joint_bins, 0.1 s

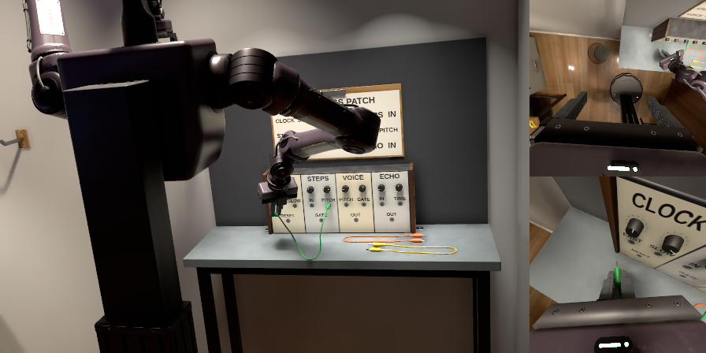R joints 50 41 -75 90 -38 -30 80, 570 -100 102, 47 28 -84, 52 -85 0, 10. L joints 161 16 -140 90 -81 65 137, 463 173 579, 0 0 -100, 0 -100 0, 110. Torso joints 850. Base. Camera -1041 -566 640, 93 28 -24, 26 -96 -10

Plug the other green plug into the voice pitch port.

129 139 131 137 124 125 140 1 128 128 128 128 128 127 129 255 129 128 128 128
